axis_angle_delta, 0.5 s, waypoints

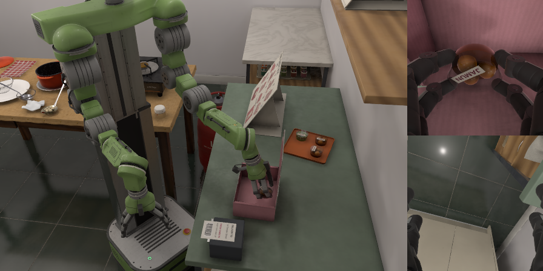R 482 -267 128, 5 -2 -100, 50 87 1, 126, tips 19 -74 146, 18 74 147, -18 74 146, -18 -74 147. L 621 184 85, 28 21 -94, -59 81 1, 40, tips 19 27 146, 18 -28 146, -18 -29 146, -18 28 146. Base. Camera 1226 -607 1098, -61 51 -61, 66 75 -4

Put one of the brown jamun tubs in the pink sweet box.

right position: -0.1 0.1 0.1; gripper: 12.6; thumb: 0.0 0.0 0.0; index: 0.0 0.0 0.0; middle: 0.0 0.0 0.0; ring: 0.0 0.0 0.0
left position: 0.4 -0.1 -5.7; rotation: 0.49 -0.87 -0.05 3.3; gripper: 2.5; thumb: 0.0 -1.0 -0.2; index: 0.0 1.5 -0.3; middle: 0.0 1.5 -0.4; ring: 0.0 -1.5 -0.4
base: 0.0 0.0 0.0
